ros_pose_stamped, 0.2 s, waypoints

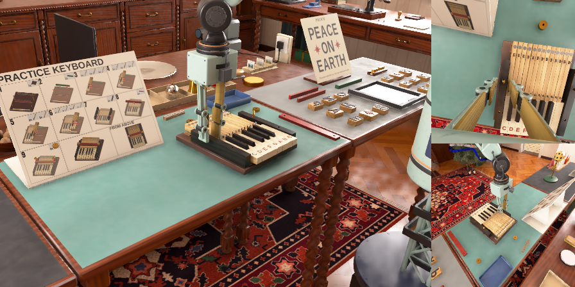R 687 -472 79, 0 0 -100, -100 -6 0, 37. Base. Camera 1451 386 624, -60 -66 -45, -75 66 3
pose: {position: {x: 0.6874, y: -0.4721, z: 0.0787}, orientation: {x: 0.727, y: -0.687, z: 0.002, w: 0.001}}
gripper: {position: 0.0374}
base: {forward: 0.0000, left: 0.0000, turn_left: 0.000}

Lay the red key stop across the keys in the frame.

pose: {position: {x: 0.6867, y: -0.4714, z: 0.0967}, orientation: {x: 0.726, y: -0.688, z: 0.001, w: 0.001}}
base: {forward: -0.0002, left: 0.0000, turn_left: 0.000}
